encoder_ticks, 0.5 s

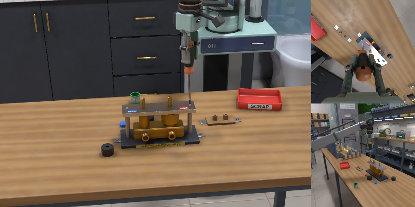R joints 19 109 206 206 0 -109 111, 831 -267 271, 1 0 -100, 77 -64 0, 30. Torso joints 503. Base. Camera 2130 -461 798, -89 6 -46, 8 100 -2
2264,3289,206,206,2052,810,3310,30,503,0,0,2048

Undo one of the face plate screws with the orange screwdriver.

2261,3288,207,207,2047,810,2488,21,503,0,0,2048
